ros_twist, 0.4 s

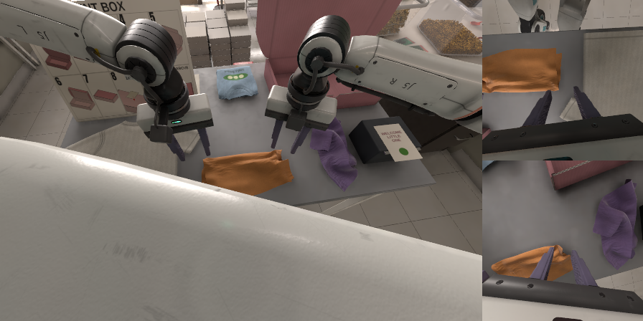R 414 -30 861, 0 0 -100, -6 -100 0, 44. L 325 196 868, 0 0 -100, -49 87 0, 56. Base. Head 15 62. Camera 132 17 1264, 45 12 -88, 26 -97 0

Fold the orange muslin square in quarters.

right_twist: {linear: {x: -0.010, y: 0.001, z: -0.003}, angular: {x: 0.00, y: 0.00, z: -0.67}}
right_gripper: {position: 0.044}
left_twist: {linear: {x: -0.007, y: 0.024, z: 0.013}, angular: {x: 0.00, y: 0.00, z: 0.16}}
left_gripper: {position: 0.056}
cmd_vel: {linear: {x: 0.000, y: 0.000}, angular: {z: 0.000}}
head: {pan: 0.00, tilt: 0.00}
